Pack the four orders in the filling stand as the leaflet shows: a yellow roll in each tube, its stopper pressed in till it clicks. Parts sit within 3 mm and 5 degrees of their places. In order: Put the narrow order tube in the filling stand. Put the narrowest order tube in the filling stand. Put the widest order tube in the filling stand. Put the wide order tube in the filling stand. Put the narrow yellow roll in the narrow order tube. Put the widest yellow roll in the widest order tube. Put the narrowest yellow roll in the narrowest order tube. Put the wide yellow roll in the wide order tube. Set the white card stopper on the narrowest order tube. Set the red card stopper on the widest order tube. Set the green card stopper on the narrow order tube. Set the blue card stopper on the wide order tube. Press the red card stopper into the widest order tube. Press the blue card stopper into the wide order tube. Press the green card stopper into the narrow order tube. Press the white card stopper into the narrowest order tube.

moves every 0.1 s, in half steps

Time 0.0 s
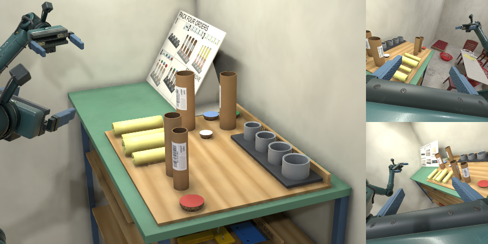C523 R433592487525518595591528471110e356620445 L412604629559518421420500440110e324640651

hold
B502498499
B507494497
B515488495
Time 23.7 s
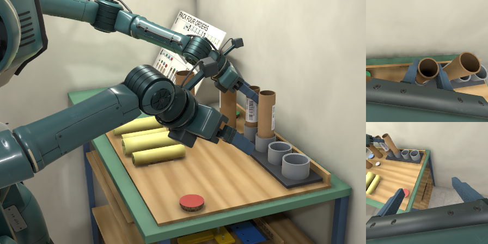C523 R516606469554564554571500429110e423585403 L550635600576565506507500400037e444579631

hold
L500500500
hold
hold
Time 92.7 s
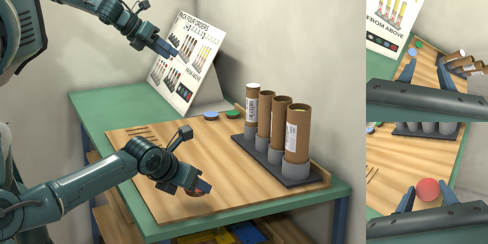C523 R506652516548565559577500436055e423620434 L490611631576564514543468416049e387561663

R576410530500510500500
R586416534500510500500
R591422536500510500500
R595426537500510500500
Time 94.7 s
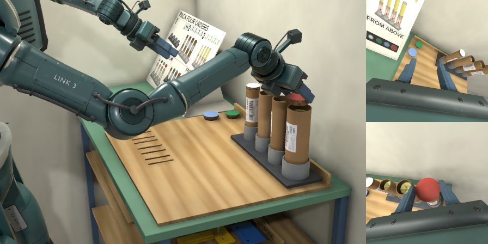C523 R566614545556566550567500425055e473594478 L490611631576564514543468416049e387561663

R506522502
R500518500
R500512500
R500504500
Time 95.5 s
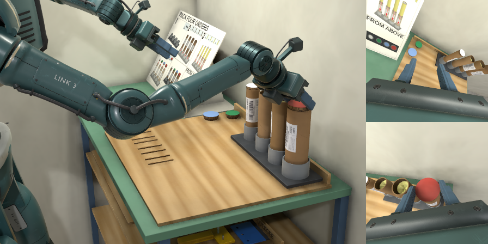C523 R567618545556566550567500426059e473595479 L490611631576564514543468416049e387561663

hold
hold
hold
hold
R484482482e490518483 L524522506502500501517
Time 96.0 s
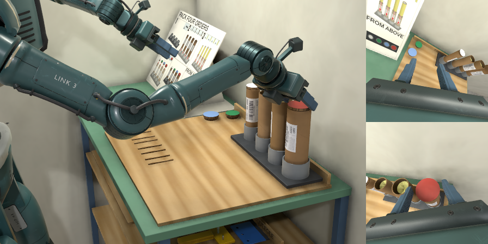C523 R567618545556566550567500426067e473595479 L490611631576564514543468416049e387561663

R464466461 L551548513504498500500
R448466433 L572572519513494501500e580546486
R436470415500498500500 L585586525522490505500e599552476
R430478404 L591590525526488506500
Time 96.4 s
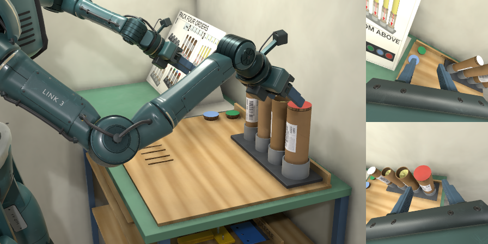C523 R554610529557565551567500426067e467603465 L507628636573564525548479415051e403570660

R430486397500498500500 L594590524526488506500
R433494396500496500500 L590586524523488507500
R434500394 L581580523520490508500
R434504392500496500500e429512410 L561564519517492507500
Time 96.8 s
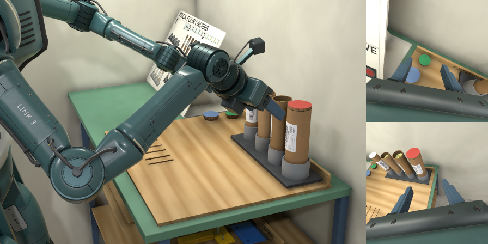C523 R540609506556565552568499427067e456608444 L526646641567563540555495416066e424582648

R436506393500494500500e423506414 L540542512513494505500
R436506393 L519520506
R436506393 L506506502
R436506398500498500500
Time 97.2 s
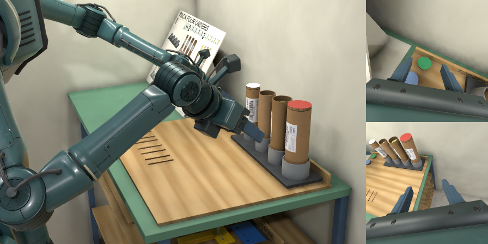C523 R526610483555564553570499428067e438607425 L530650642565562544556500417066e430585642

R444504410e418484442
R458504428
R471502451
R484500476
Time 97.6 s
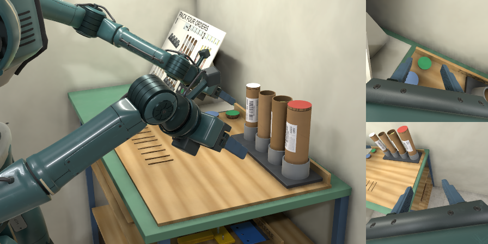C523 R518610469555564553570499429067e424604416 L530650642565562544556500417066e430585642

hold
R501502498
hold
L502502501
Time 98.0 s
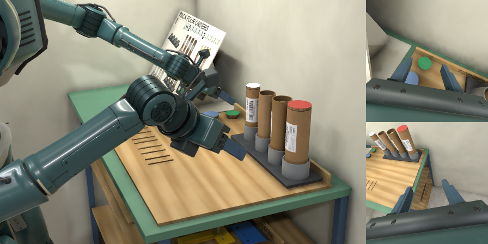C523 R517610469555564553570500429067e423604415 L530650642565562544556500417066e430585642

L511518509
L522538516
L525548517
L525548517
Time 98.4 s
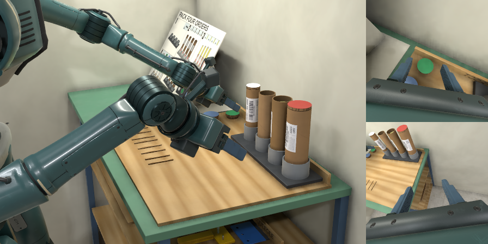C523 R517610469555564553570500429067e423604415 L534658645565562544556500417066e433588638

L520540515
L515530511
L508516506
L502506501
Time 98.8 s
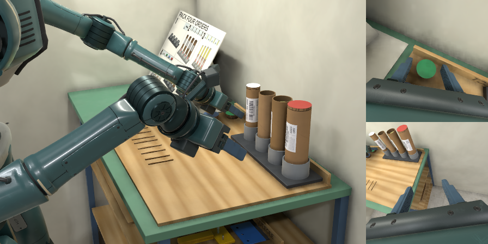C523 R517610469555564553570500429067e423604415 L537664647565562544556500417066e437592632

hold
hold
L500500500499500502471
hold
hold
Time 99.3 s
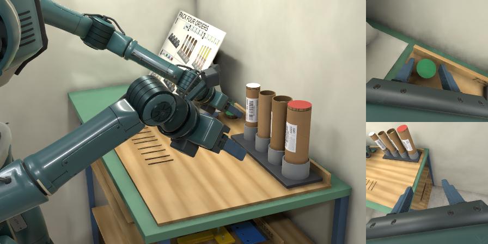C523 R517610469555564553570500429067e423604415 L537664647565562544556500417052e437592632

hold
hold
hold
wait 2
L499468493500504500500
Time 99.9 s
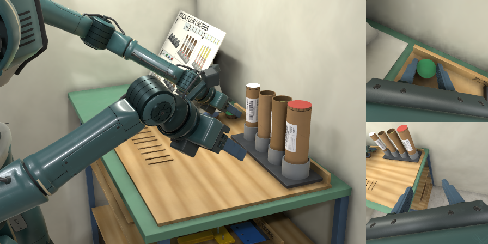C523 R517610469555564553570500429067e423604415 L537664647565563544556500417043e437592632

L495434481500508500500
L490416452500518500500
L485410422502526501500
L479414400502528501500
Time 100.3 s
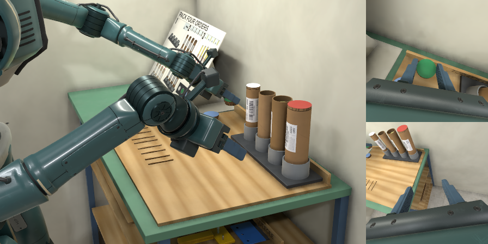C523 R517610469555564553570500429067e423604415 L535650640569562537548500412043e432584642

L476422386500528500500
L477432378500524500500
L484438376500522500500e519478495
L496440375500522500500
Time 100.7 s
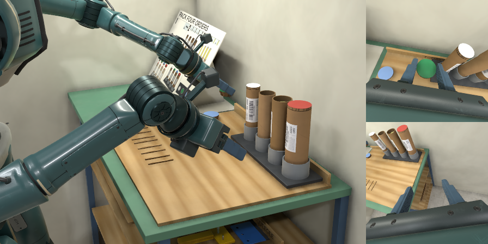C523 R517610469555564553570500429067e423604415 L531632612575562522528500404043e432578644

L509440374500522500500
L530440382500522500500
L546444400500520500500
L545456428500516500500
